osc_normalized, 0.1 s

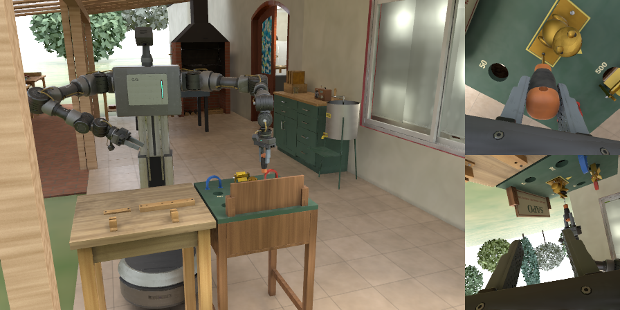R 436 -35 273, 24 88 -42, -96 26 0, 51. L 486 578 185, 0 0 -100, -85 -52 0, 33. Base. Camera 2307 184 747, -95 12 -28, 13 99 -1

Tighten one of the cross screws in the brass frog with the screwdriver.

[0.000, 0.000, 0.000, 0.000, 0.000, 0.000, 0.08, -0.001, -0.003, -0.003, -0.001, 0.001, 0.359, 0.99, 0.000, 0.000, 0.000]
